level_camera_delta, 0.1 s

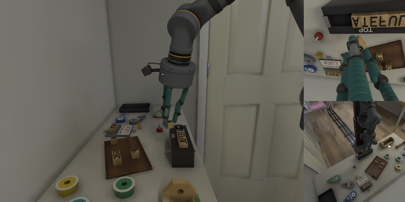R 47 205 553, -14 95 28, 52 31 -80, 30. Base. Camera 320, -1 25 97, 100 4 0

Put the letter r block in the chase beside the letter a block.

R510500507500519500494 B500500500
